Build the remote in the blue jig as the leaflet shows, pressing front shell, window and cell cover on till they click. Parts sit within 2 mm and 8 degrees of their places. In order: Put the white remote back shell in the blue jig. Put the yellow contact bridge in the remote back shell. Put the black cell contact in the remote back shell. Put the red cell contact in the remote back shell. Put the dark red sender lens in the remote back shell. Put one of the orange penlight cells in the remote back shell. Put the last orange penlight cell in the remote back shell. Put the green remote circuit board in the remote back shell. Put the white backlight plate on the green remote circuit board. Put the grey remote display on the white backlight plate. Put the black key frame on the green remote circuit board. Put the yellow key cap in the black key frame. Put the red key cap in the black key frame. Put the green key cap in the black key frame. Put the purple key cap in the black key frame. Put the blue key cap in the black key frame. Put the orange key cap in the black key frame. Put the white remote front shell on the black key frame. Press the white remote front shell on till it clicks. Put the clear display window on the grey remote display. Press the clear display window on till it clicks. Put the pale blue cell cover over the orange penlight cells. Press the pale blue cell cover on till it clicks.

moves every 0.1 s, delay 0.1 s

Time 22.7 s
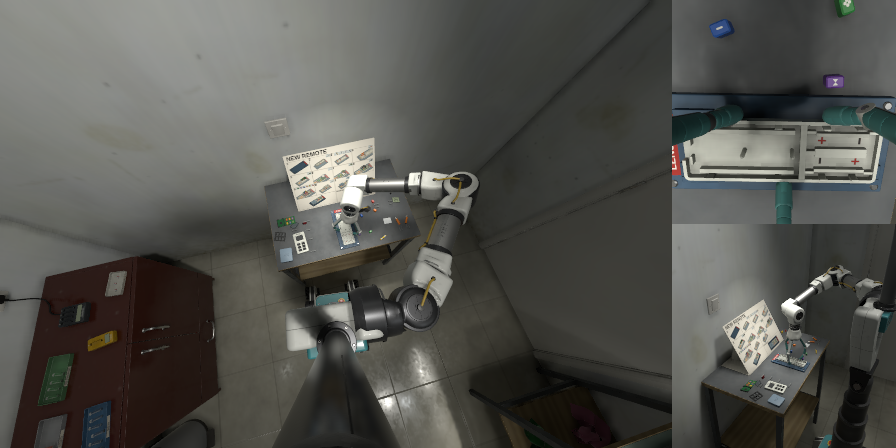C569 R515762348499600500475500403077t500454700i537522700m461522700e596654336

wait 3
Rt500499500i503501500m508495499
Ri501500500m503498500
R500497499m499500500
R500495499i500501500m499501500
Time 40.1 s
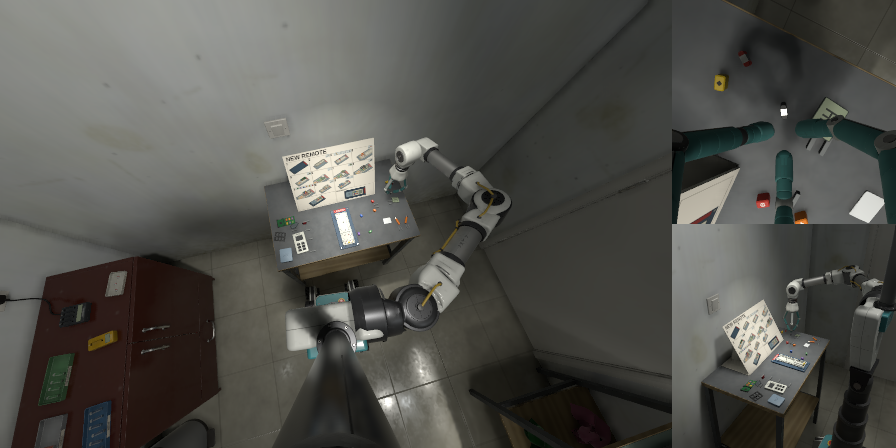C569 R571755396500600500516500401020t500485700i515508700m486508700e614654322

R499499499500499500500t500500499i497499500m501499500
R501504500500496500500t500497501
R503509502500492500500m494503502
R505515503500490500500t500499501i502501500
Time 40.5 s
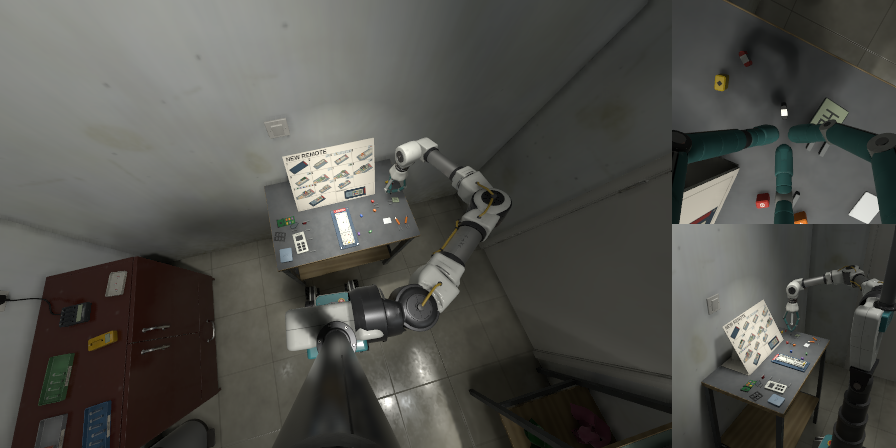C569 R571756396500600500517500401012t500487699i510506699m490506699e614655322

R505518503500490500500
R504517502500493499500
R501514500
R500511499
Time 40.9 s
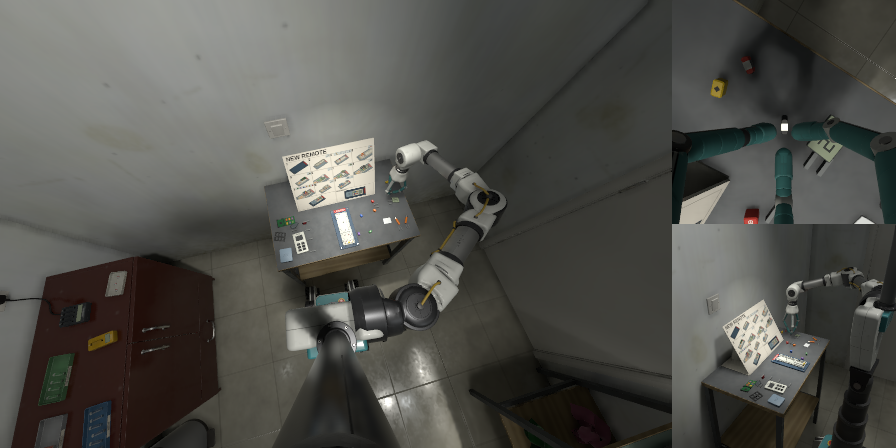C569 R573762398500600500528500404016t500486700i512507699m488507700e612658324

R499507499
R499504499
hold
hold
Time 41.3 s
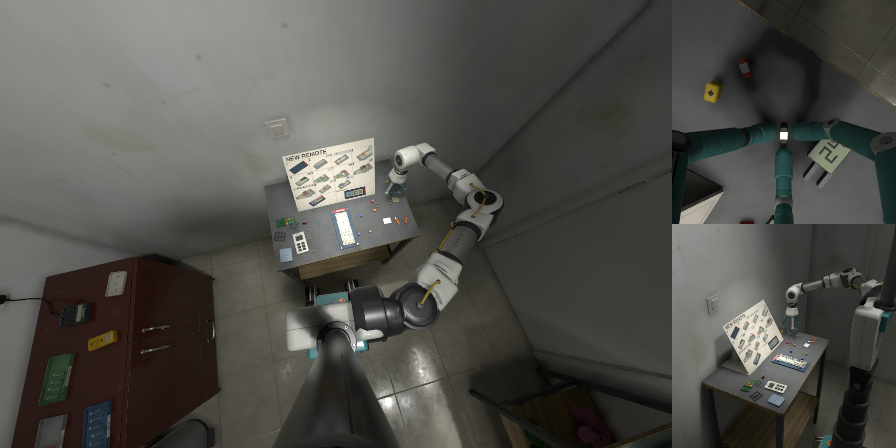C569 R573764398500600500528500404016t500486700i512507699m488507700e612659324

hold
hold
Rt500506500i495497500m505498500
hold
Rt500504500m504498500
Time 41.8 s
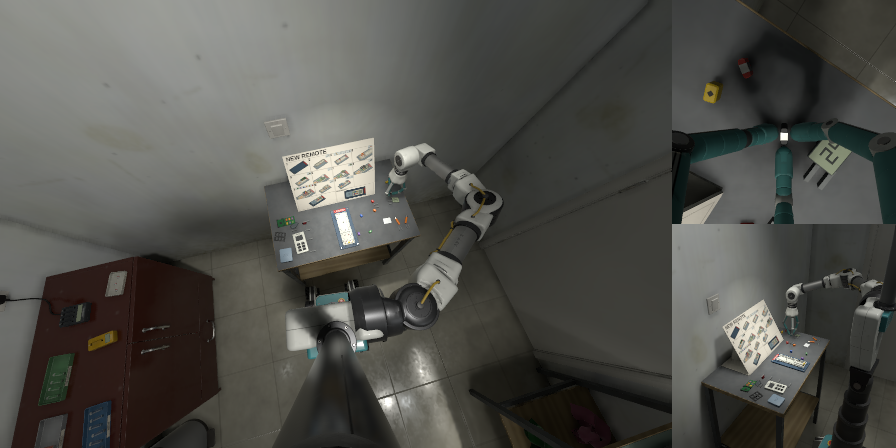C569 R573765398500600500528500404009t500489700i510506700m490506700e612659324

hold
Rt500502499i497498499
Ri496497499
Rt500503499i496496499m501498499
Rt500503499i495496499
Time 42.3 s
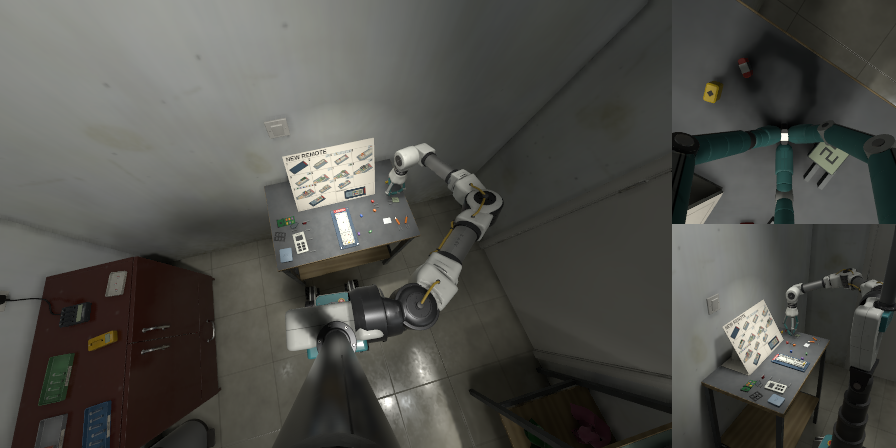C569 R573765398500600500528500404006t500491700i508505700m492505700e612659324

Ri495495498m502498498
Rm503499498
hold
hold
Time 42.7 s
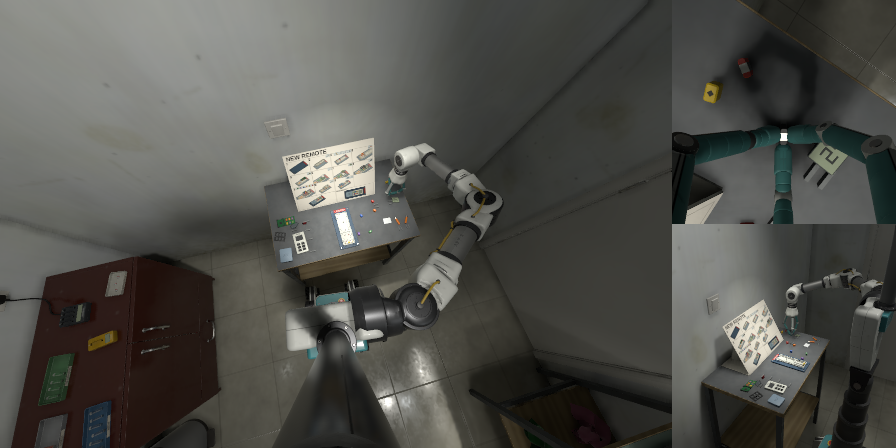C569 R573765398500600500528500404005t500491700i507504700m492504699e612659324

R499491499
R499484498
R498474497
R493470493500501500500e505487496
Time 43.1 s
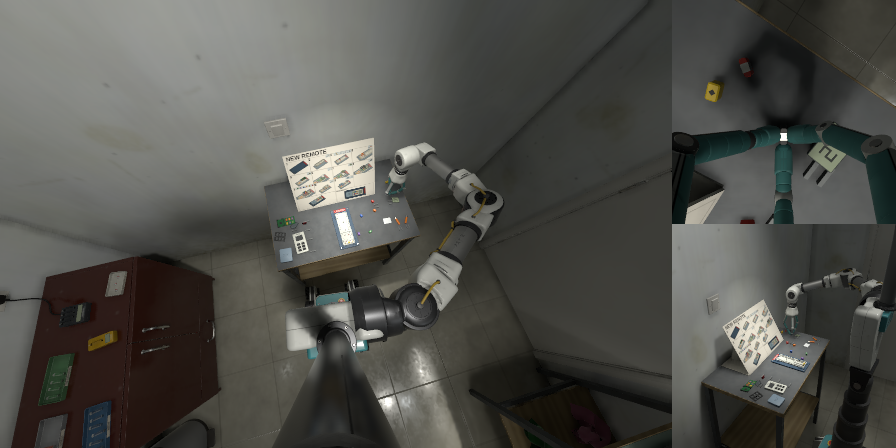C569 R573763398500600500528500404005t500491700i507504700m492504699e612658324

R479473480500505500500e506485495
R462480465500509500500
R448488453500513500500
R440493446500515500500
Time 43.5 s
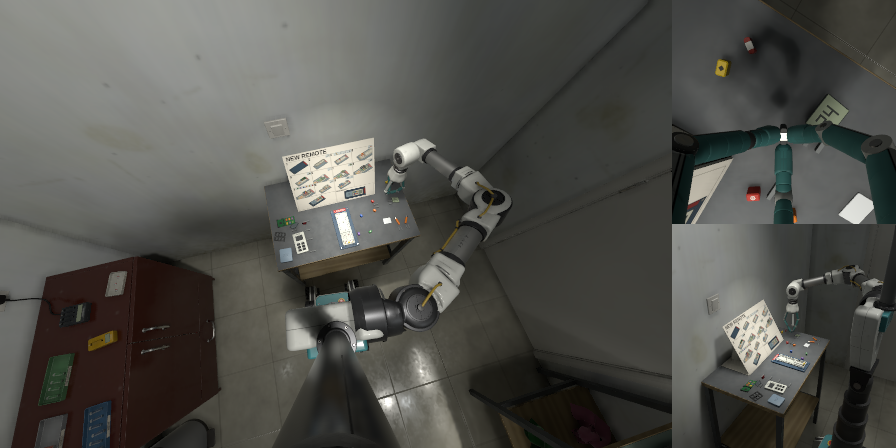C569 R566754391500600500523500403005t500491700i507504700m492504699e615653321

R438497442500515500500
R436498441499516500500
R436498441499516501500e488497511
R436499441499516501500e483497515
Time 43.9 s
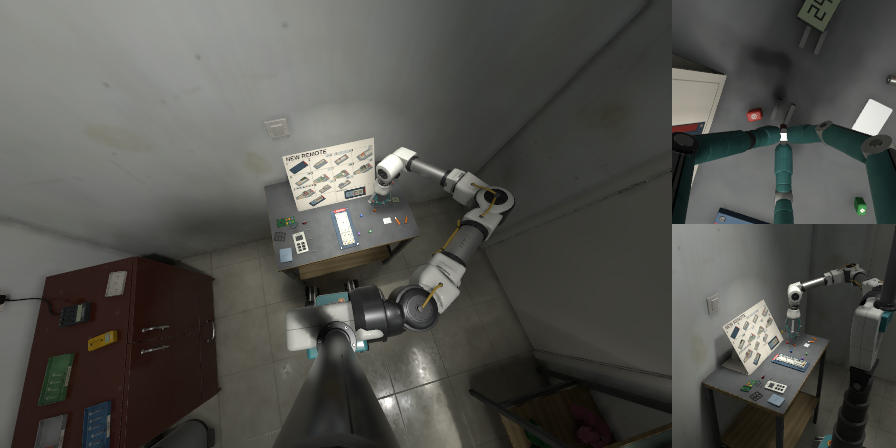C569 R549754376501600501508501400005t500491700i507504700m492504699e614652322

R436499441500516500500e478497519
R436499441500516500500e471499523
R439499444499515500500
R443500448499514501500
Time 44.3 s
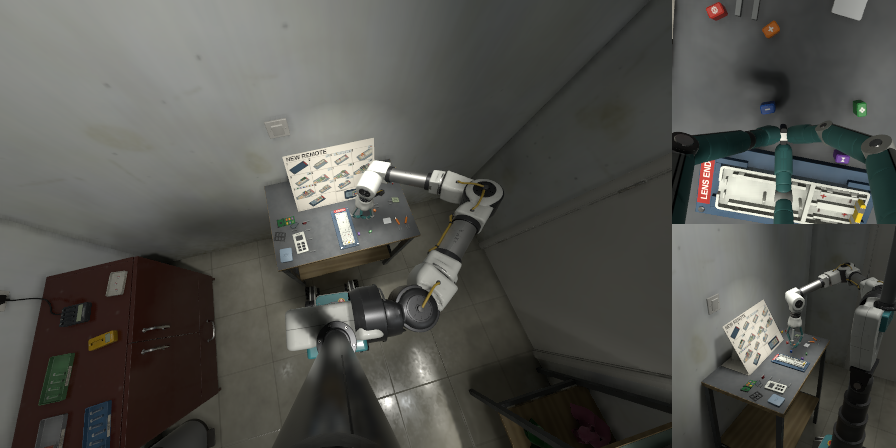C569 R529754358501600501491501400005t500491700i507504700m492504699e606651329

R453504456499512501500
R464509465500510500500
R478512478500506500500
R488513488
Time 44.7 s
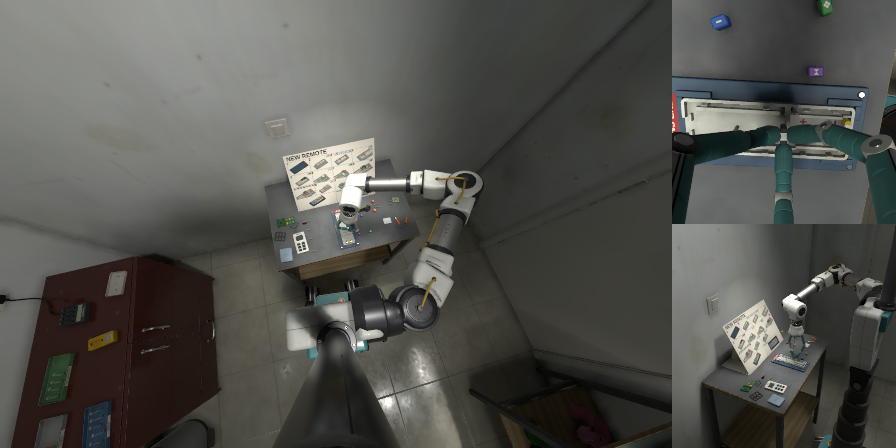C569 R513755343500600500477500403005t500491700i507504700m492504699e596652337

R496509495
hold
R499501499
R499500499
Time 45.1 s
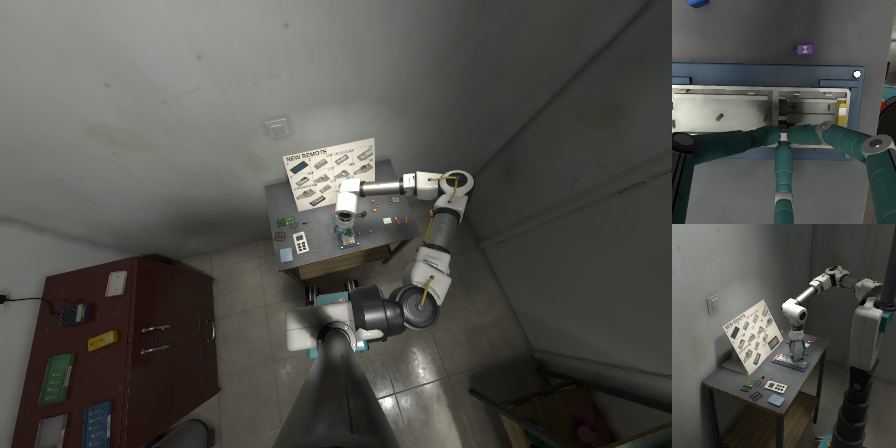C569 R510759340500600500474500403005t500491700i507504700m492504699e593655338

hold
hold
R499500499500501499500
R498502500
R498503499500501498500
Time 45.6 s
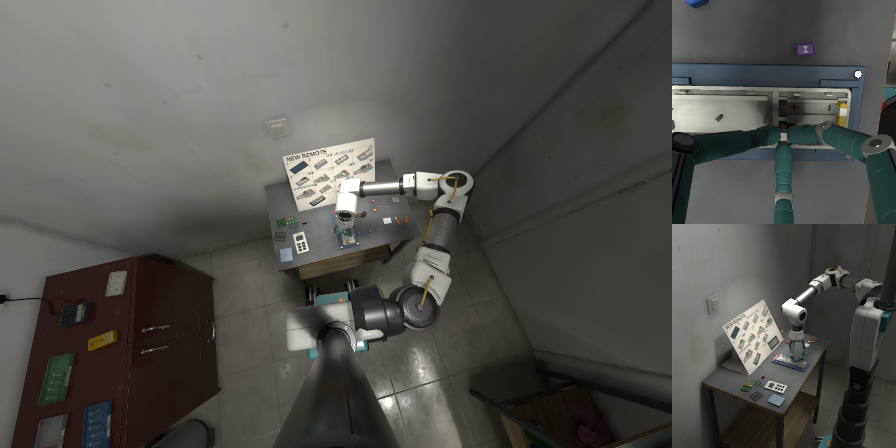C569 R510759341500600500474500403005t500491700i507504700m492504699e593655338

R499505499
R499504499
R499503499
R499501499
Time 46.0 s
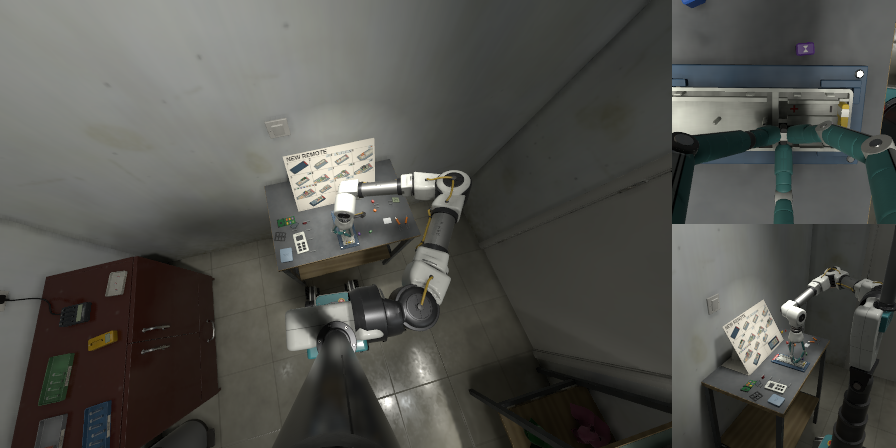C569 R510761341502600500473500404005t500491700i507504700m492504699e591656339

hold
hold
Rt500501500i500500499m500500501
Rt500501500i500500499m500500501
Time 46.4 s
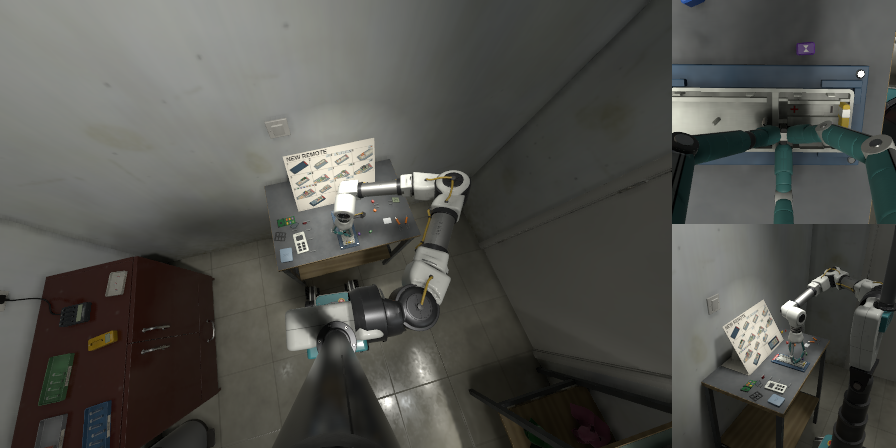C569 R510761341502600500473500404005t500491700i507504700m492504699e591656339

Rt500499500i501500500m500500499
R499498499t500499500m499500499
Rt500498499i501500500m498501499
R499497499t500497500i502501500m497502500
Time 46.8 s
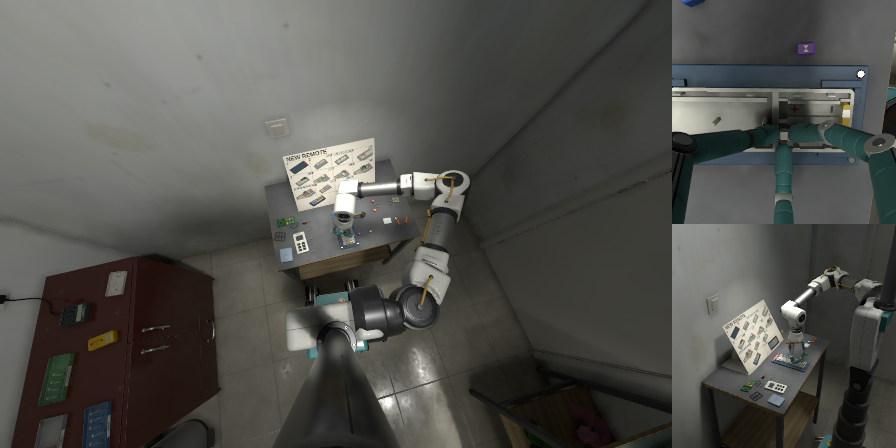C569 R510761341502600500473500404008t500489700i509505700m491504699e591656339

R499497499t500497500
R500496499i503502500
R500493499m499501501
R500489499
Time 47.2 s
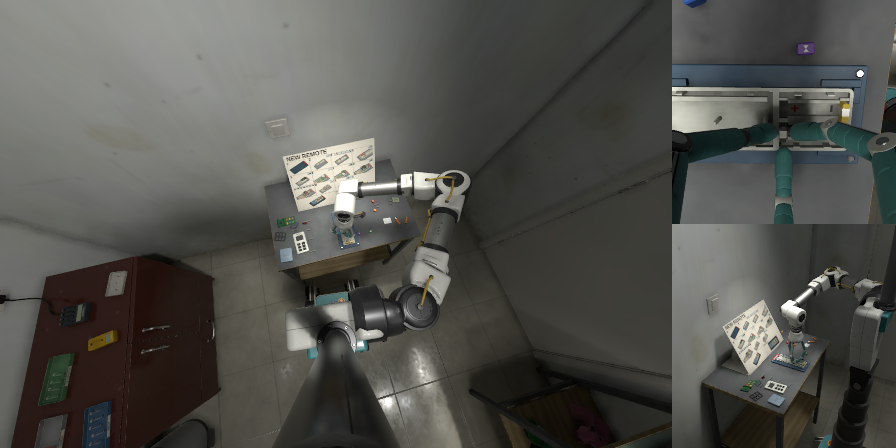C569 R510760341502600500473501404014t500486700i512507700m489506699e591656339

R499486499e505491498
R499484498e505489498
R499487498
hold
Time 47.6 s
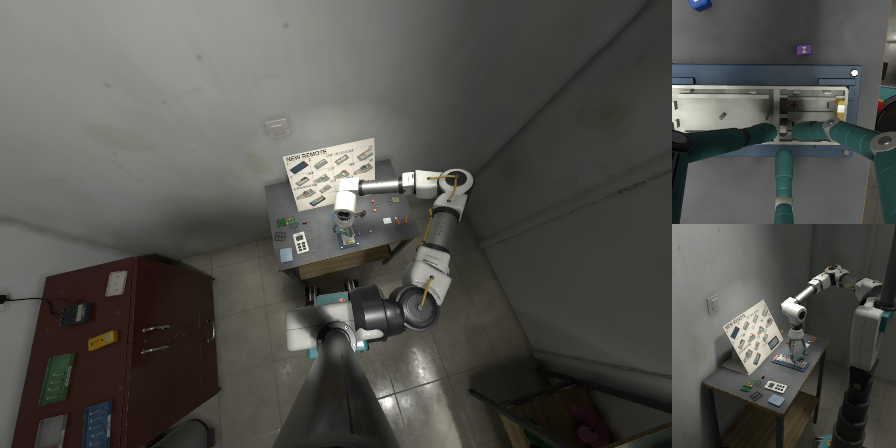C569 R510756341502600500473501404015t500486700i513507700m488507699e592653339

Ri499500500
hold
hold
R504499505501498500500
R511499512500495500500
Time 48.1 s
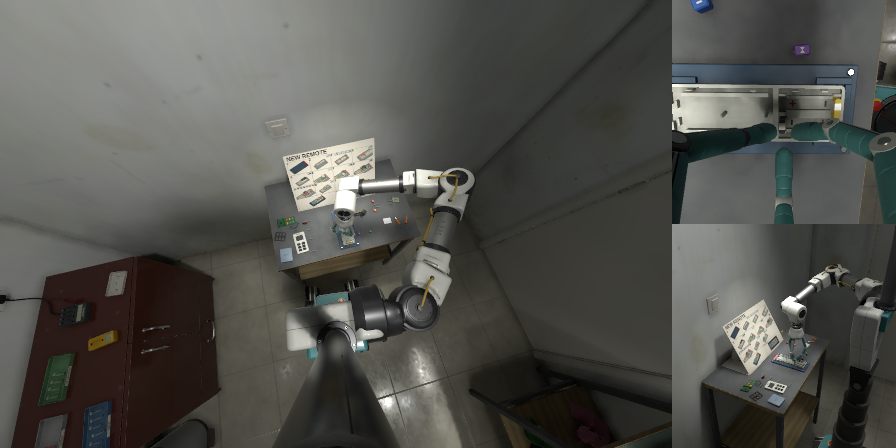C569 R510755340502600500474501404015t500486700i512507700m488507699e592652339

R524499526500490500500
R536499537500486500500
R546499547500482500500
R551499552500480501500
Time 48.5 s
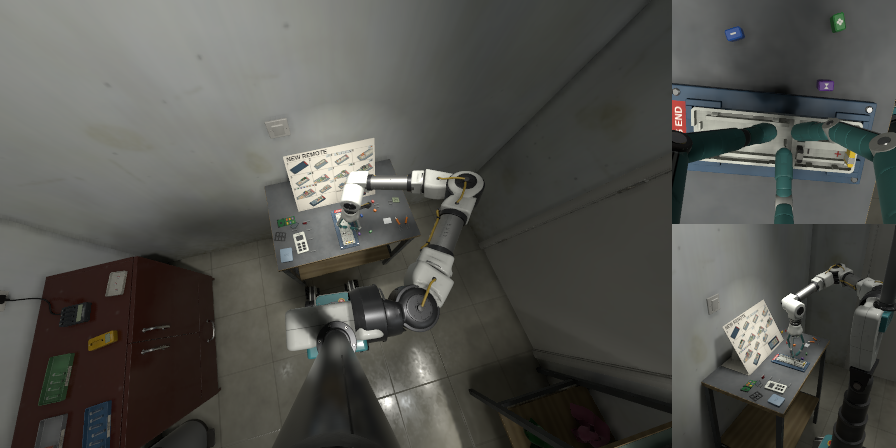C569 R518755349502600500484500401015t500486700i512507700m488507699e598652336

R553499555500478501500
R554499556500478500500e525501481
R555499556500477500500e519500485
R555499556501477500500e516501487
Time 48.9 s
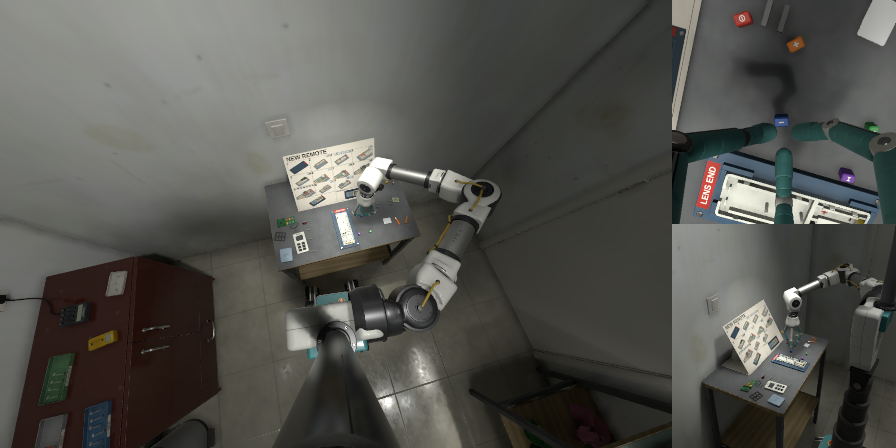C569 R535755367501600500508500400015t500486700i512507700m488507699e607652329

R555499556501477500500e512503490
R554498557501477500500e506506495
R554499557501478500500e501506499
R553499556500478500500
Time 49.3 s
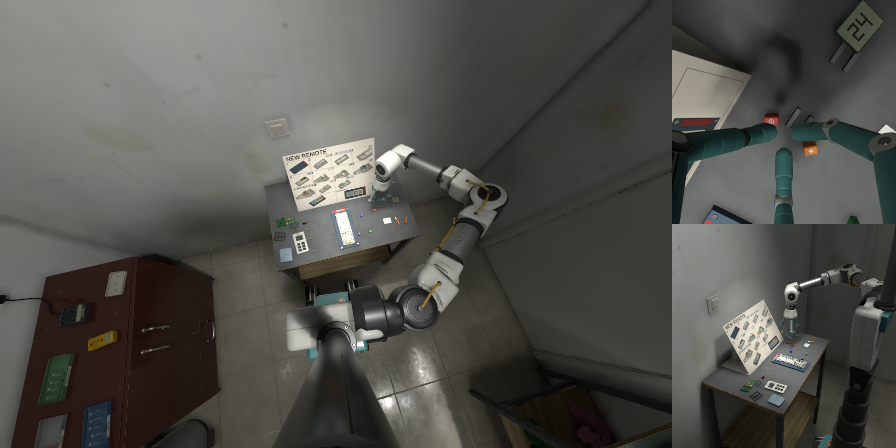C569 R553755385500600500532500405015t500486700i512507700m488507699e611652325

R550499552500479500500
R546499547501480500500
R539498539501483500500
R531498531501486500500
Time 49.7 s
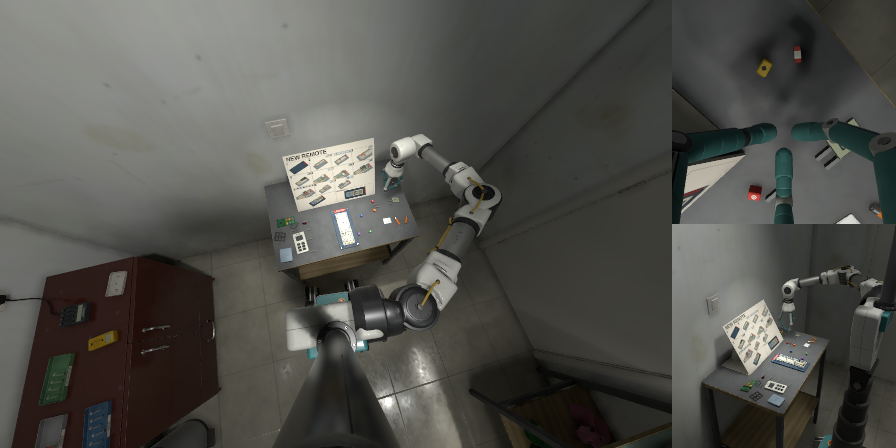C569 R569756402500600499553499415015t500486700i512507700m488507699e609655327

R523498522501490500500
R514498515
R507499508501497500500
R503499503
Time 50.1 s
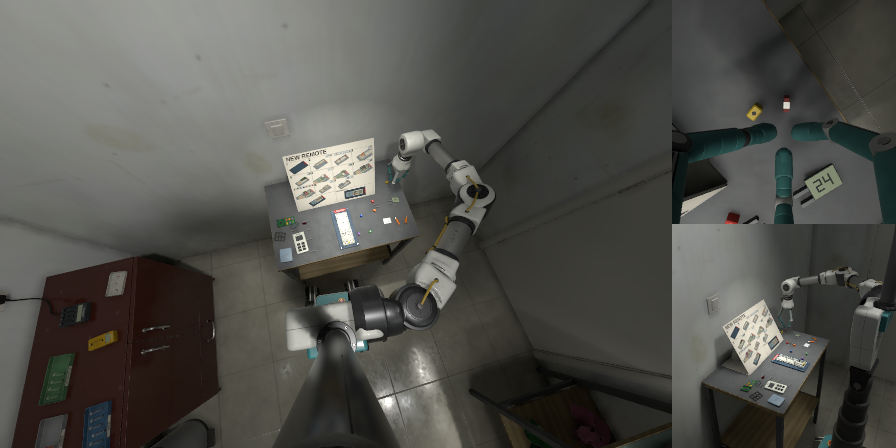C569 R576755410499600499561500421015t500486700i512507700m488507699e606657329

R501499500501499499500
hold
hold
hold
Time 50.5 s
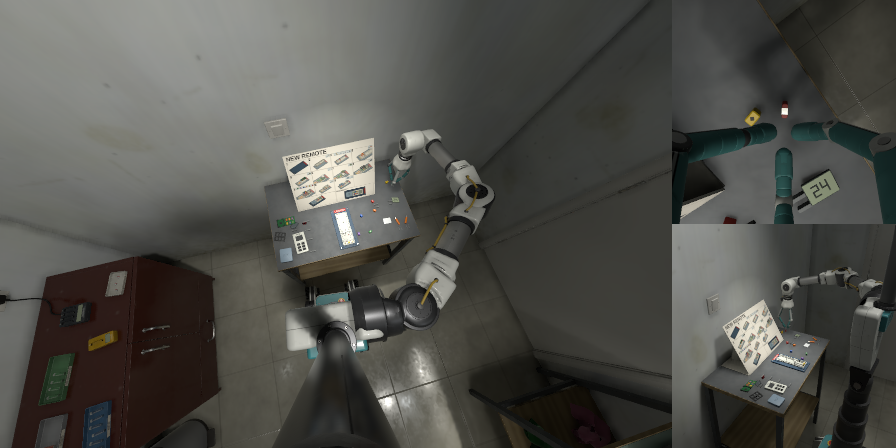C569 R577756410500600500562500422015t500486700i512507700m488507699e606657329

R501503502500502500500
R502509505500503500500
R502515506500504500500
R502518506500504500500
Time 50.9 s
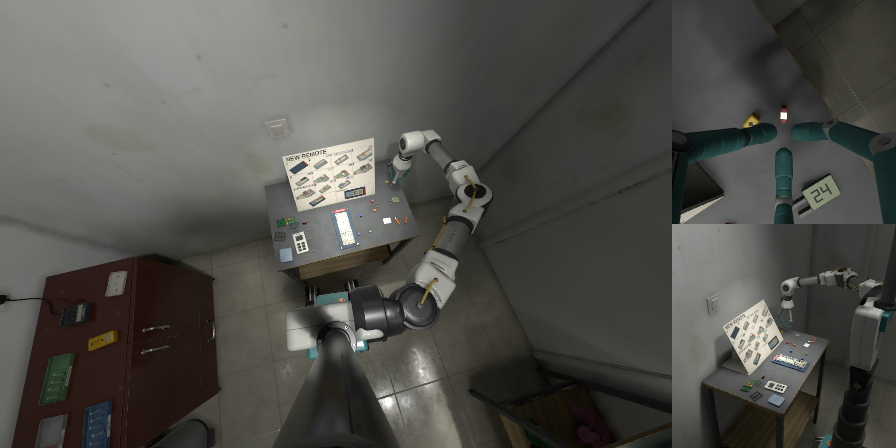C569 R577757411500600500561500421015t500486700i512507700m488507699e605658330

R501517504500503500500
R500514501
R500510500
R499507499
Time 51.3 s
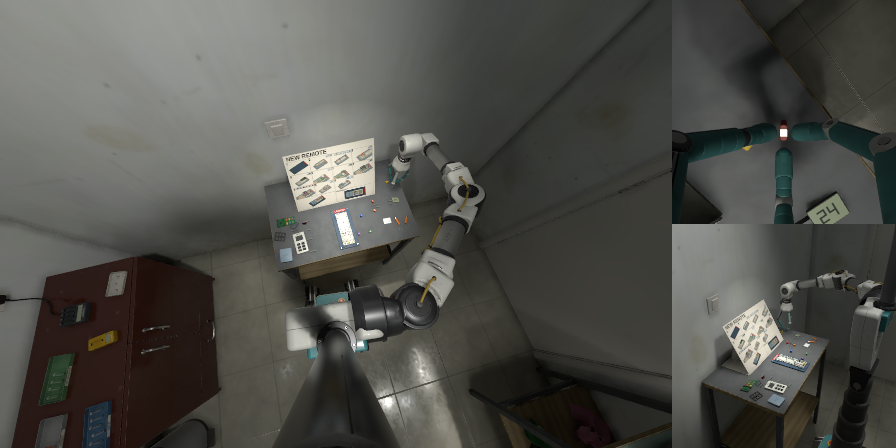C569 R578763413500600500558500419015t500486700i512507700m488507699e603661331

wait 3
R499499498
hold
hold
Rt500505500i496497500m504497500
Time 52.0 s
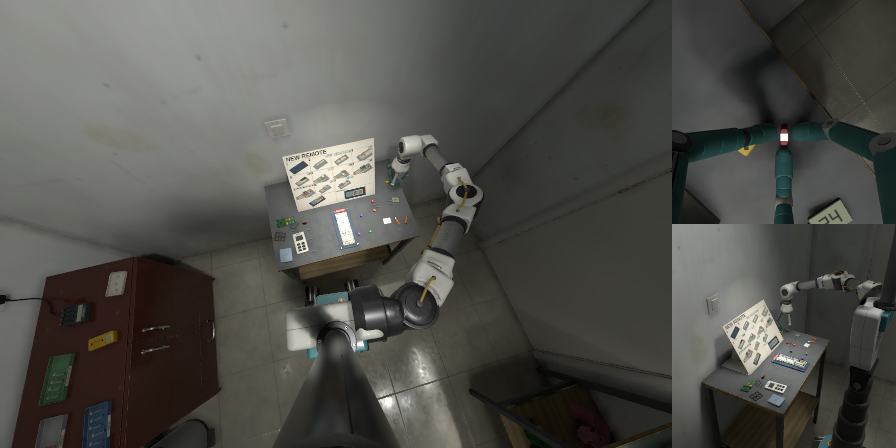C569 R578765413500600500558500419015t500486700i512507700m488507699e602663331

hold
hold
hold
Rt500502500i497498499m502500500
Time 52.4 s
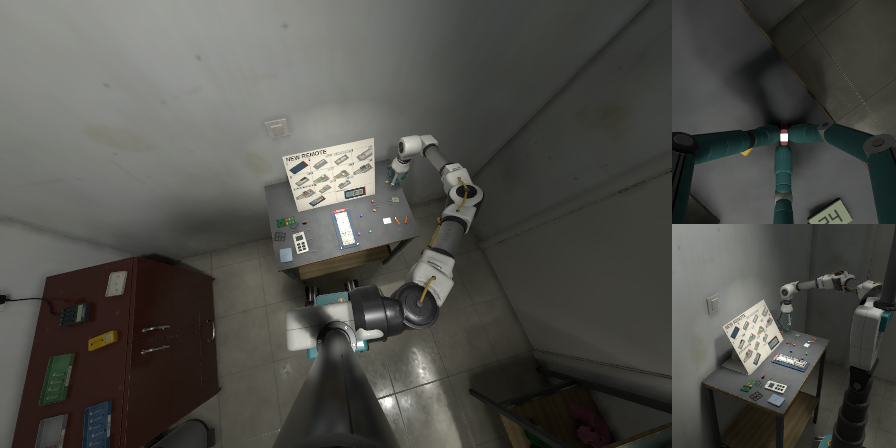C569 R578765413500600500558500419007t500490700i509505700m491504700e602663331

Rt500503499i496498498m503500500
Rt500504499i495497498m504500500
Rt500504498m504499499
Ri495496498m504498498
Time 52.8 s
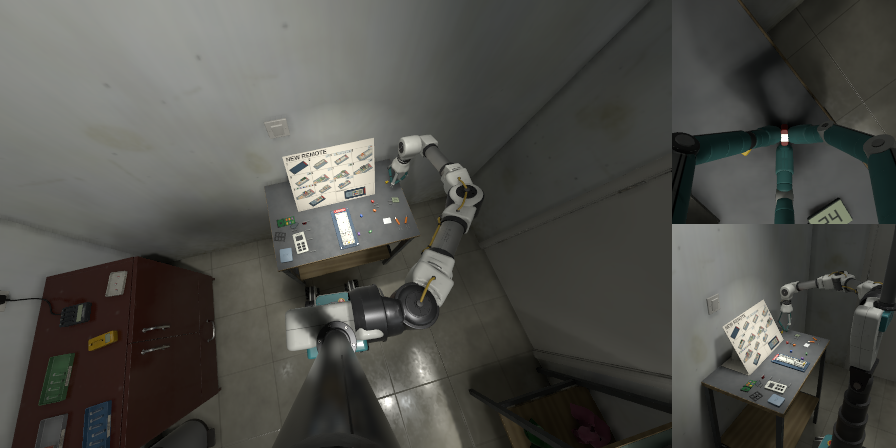C569 R578765413500600500558500419005t500492700i508505700m492505700e602663331

Ri495495497m504497497
hold
hold
hold
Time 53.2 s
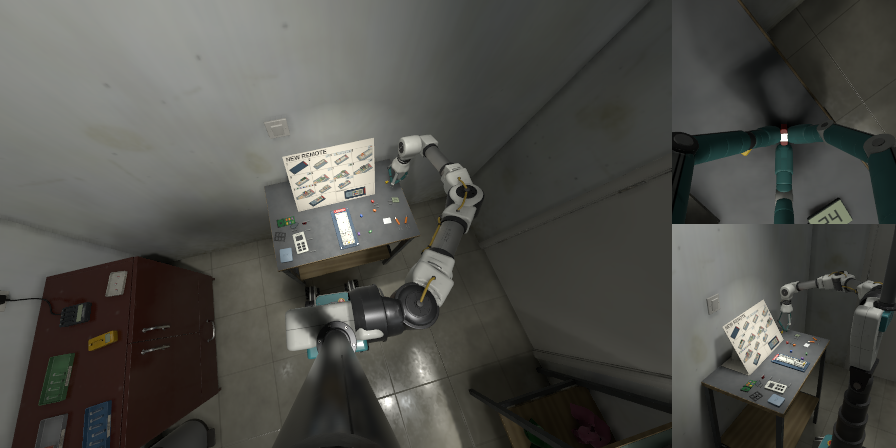C569 R578765413500600500558500419005t500491699i508504699m493504699e602663331

R499491499
R499484499
R498476498
R495472494500496500500
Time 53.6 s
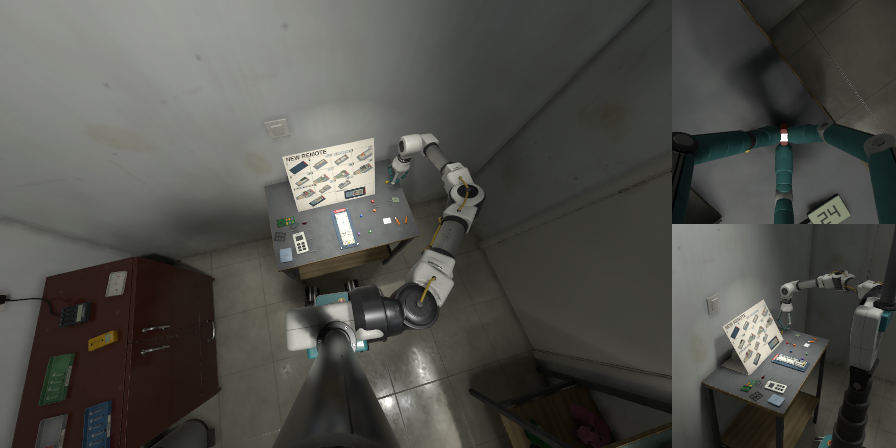C569 R578762413500600500558500419005t500491699i508504699m493504699e602662331

R484474480500484500500
R471478465500470500500
R458486451500458500500e520486485
R451491443500451500500e517488487
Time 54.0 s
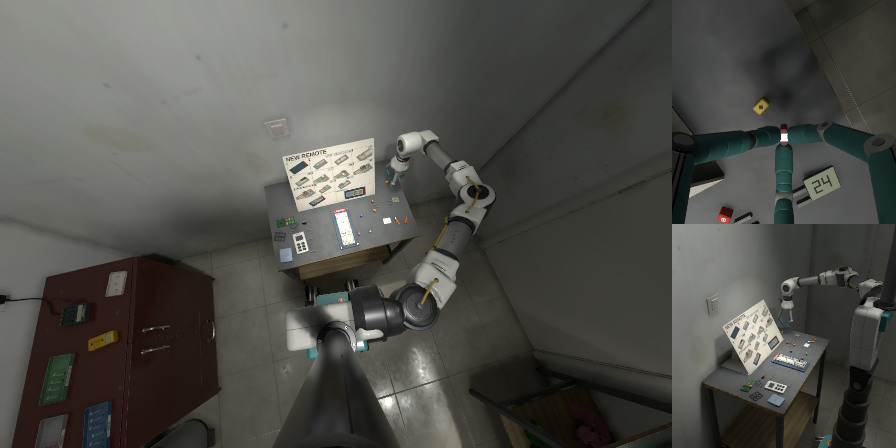C569 R572755407500600500573500432005t500491699i508504699m493504699e606657328

R447496438499447500500
R446498437499446500500
R446499436499445500500
R446499436499445500500
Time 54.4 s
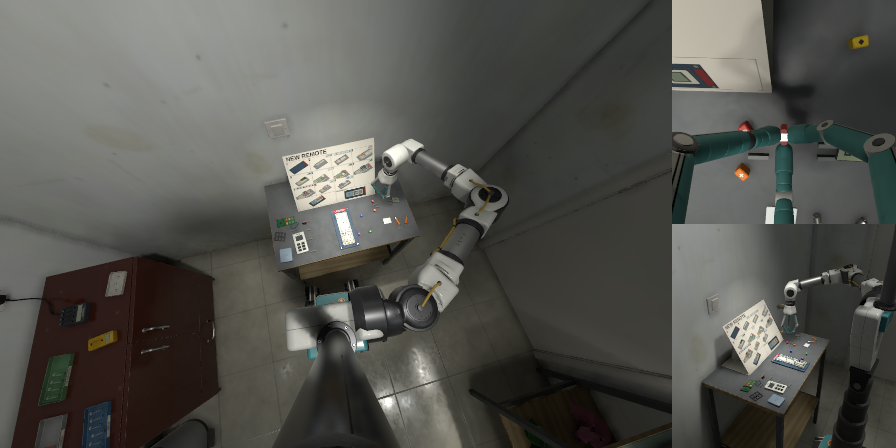C569 R556754388500600500598500483005t500491699i508504699m493504699e612653324

R446499437499445500500
R446499437499445500500e495497505
R446499437499445501500e488497510
R446498437499446501500
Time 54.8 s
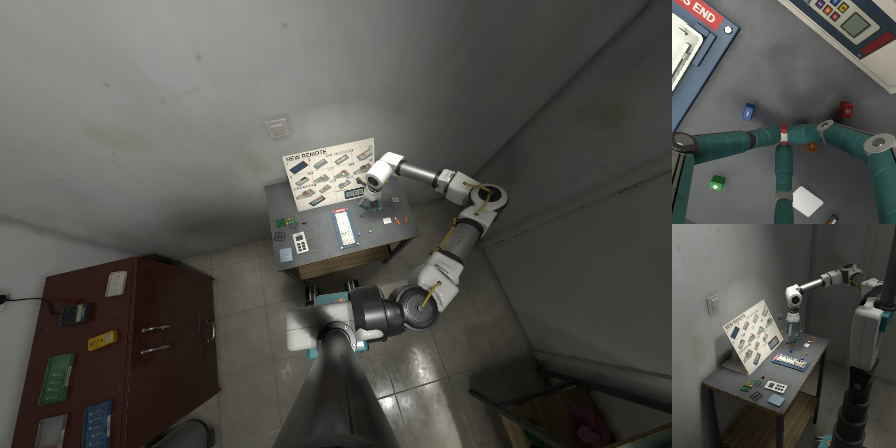C569 R537754366500600500587499550005t500491699i508504699m493504699e610652326

R449498441500449500500
R454499445500453500500
R461501454500460500500
R469504463499468500500
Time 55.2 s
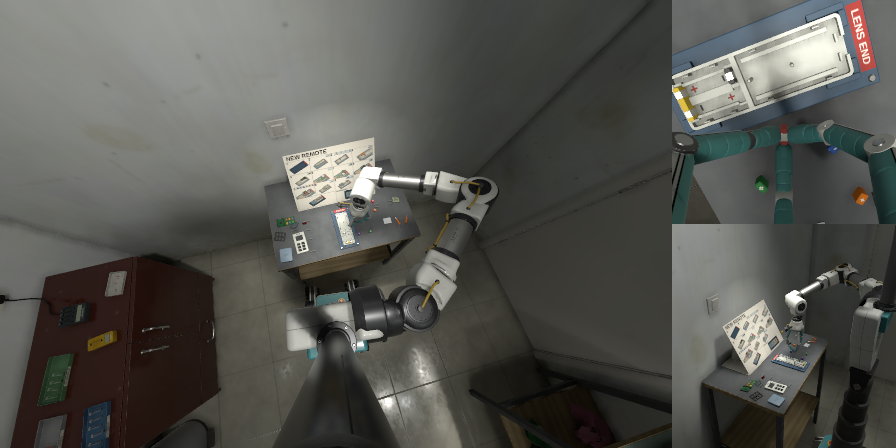C569 R523753350500600501554499584005t500491699i508504699m493504699e605651330

R480507476499479500500
R489509486
hold
R498504497
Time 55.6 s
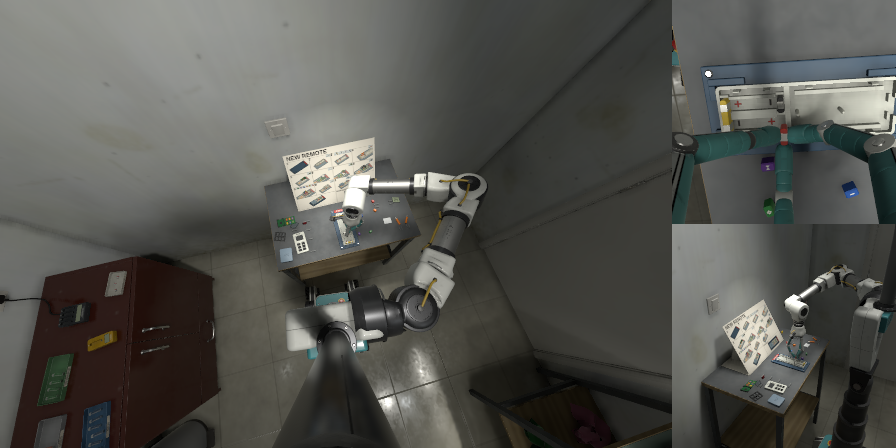C569 R517756343500600500533500595005t500491699i508504699m493504699e600653334

hold
R499500499
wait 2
R499501499500499500500
R499503499
